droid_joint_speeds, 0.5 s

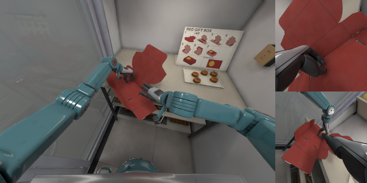R joints 58 38 -67 137 20 -87 54, 435 -77 891, 19 0 -98, 88 44 17, 29, tips 56 104 75, 27 143 97, 4 153 102. L joints 67 2 -32 44 47 -64 -32, 672 66 817, 0 0 -100, -66 75 0, 12, tips 14 -34 124, 21 -61 125, 4 -62 125. Torso joints 254. Base. Head 0 50. Camera 164 0 1304, 64 0 -77, 0 -100 0

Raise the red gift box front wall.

[0.00, 0.01, 0.00, 0.00, 0.00, 0.01, 0.00, 0.69, 0.005, -0.002, 0.000, 0.000, 0.000, 0.000, 0.000, 0.000, 0.000, 0.00, 0.00, 0.00, 0.01, 0.00, 0.00, 0.00, 0.88, 0.001, 0.008, 0.003, 0.002, -0.003, 0.002, 0.000, 0.000, 0.000, 0.000, 0.000, 0.000, 0.000, 0.00, 0.00]
